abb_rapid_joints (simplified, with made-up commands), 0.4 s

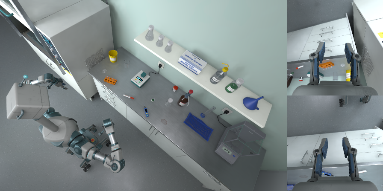R joints -36 107 68 136 -61 99 -114, 291 -298 169, 0 0 -100, 7 100 0, 36. L joints 108 99 -76 136 -76 96 -159, 311 382 159, 27 -9 -96, 31 95 0, 49. Torso joints 322. Base. Camera 163 -618 1502, 41 21 -89, 62 -77 11
T_ROB_R: MoveAbsJ [-35.8,106.5,67.9,136.2,-61.3,98.9,-113.9], v10, fine, tool0;
T_ROB_R: g_MoveTo 36.2;
T_ROB_L: MoveAbsJ [108.4,98.5,-75.5,135.5,-76.1,95.8,-158.9], v10, fine, tool0;
T_ROB_L: g_MoveTo 48.9;
Set_torso [321.6];
Set_base [0.0,0.0,0.0];

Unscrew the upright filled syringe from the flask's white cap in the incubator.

Set_base [8.1,78.8,0.0];
